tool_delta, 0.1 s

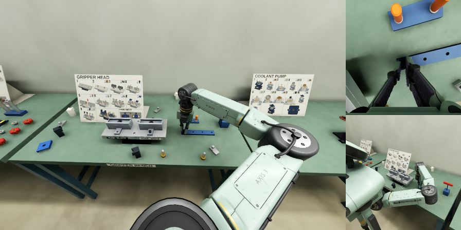R 66 507 458, 0 100 0, 96 0 -28, 10. Base. Head 1 41. Camera 539, 0 65 76, 100 0 0

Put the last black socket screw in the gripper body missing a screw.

R500500493500500500490 B500500500
